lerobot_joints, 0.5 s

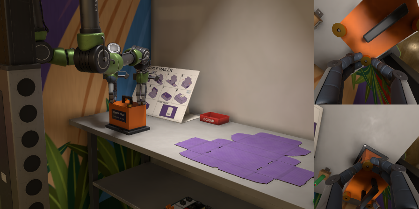R joints -20 -5 100 11 -57 161, 467 -64 946, -1 -1 -100, -81 -58 1, 20, tips 0 -19 145, 12 17 147, -12 18 146. L joints -17 -3 98 38 -110 73, 381 63 945, 0 0 -100, -68 -74 0, 19, tips 0 19 145, 12 -18 147, -12 -17 147. Torso joints 813. Base. Camera -584 -1236 1285, 68 70 -22, 72 -70 1
{"right_j1.pos": -19.8, "right_j2.pos": -4.9, "right_j3.pos": 99.9, "right_j4.pos": 11.4, "right_j5.pos": -57.1, "right_j6.pos": 161.2, "right_grip.pos": 16, "right_thumb_x.pos": 0.0, "right_thumb_y.pos": -19.1, "right_thumb_z.pos": 145.2, "right_index_x.pos": 11.5, "right_index_y.pos": 17.1, "right_index_z.pos": 146.7, "right_middle_x.pos": -11.5, "right_middle_y.pos": 18.0, "right_middle_z.pos": 146.4, "left_j1.pos": -16.9, "left_j2.pos": -3.2, "left_j3.pos": 97.9, "left_j4.pos": 38.0, "left_j5.pos": -109.5, "left_j6.pos": 72.6, "left_grip.pos": 15, "left_thumb_x.pos": 0.0, "left_thumb_y.pos": 18.9, "left_thumb_z.pos": 145.5, "left_index_x.pos": 11.5, "left_index_y.pos": -17.9, "left_index_z.pos": 147.2, "left_middle_x.pos": -11.5, "left_middle_y.pos": -16.5, "left_middle_z.pos": 146.8, "t1.pos": 813.1, "forward.pos": 0.0, "left.pos": 0.0, "turn_left.pos": 0.0}

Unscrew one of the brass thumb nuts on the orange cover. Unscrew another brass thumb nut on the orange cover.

{"right_j1.pos": -14.9, "right_j2.pos": -1.7, "right_j3.pos": 96.6, "right_j4.pos": 32.7, "right_j5.pos": -71.9, "right_j6.pos": 121.8, "right_grip.pos": 0, "right_thumb_x.pos": 0.0, "right_thumb_y.pos": -0.2, "right_thumb_z.pos": 137.0, "right_index_x.pos": 11.5, "right_index_y.pos": 2.1, "right_index_z.pos": 140.8, "right_middle_x.pos": -11.5, "right_middle_y.pos": 2.4, "right_middle_z.pos": 140.2, "left_j1.pos": -15.9, "left_j2.pos": -9.1, "left_j3.pos": 103.8, "left_j4.pos": 39.6, "left_j5.pos": -89.2, "left_j6.pos": 98.4, "left_grip.pos": 0, "left_thumb_x.pos": 0.0, "left_thumb_y.pos": 8.6, "left_thumb_z.pos": 142.0, "left_index_x.pos": 11.5, "left_index_y.pos": -9.0, "left_index_z.pos": 144.5, "left_middle_x.pos": -11.5, "left_middle_y.pos": -8.2, "left_middle_z.pos": 143.7, "t1.pos": 813.2, "forward.pos": 0.0, "left.pos": 0.0, "turn_left.pos": 0.0}
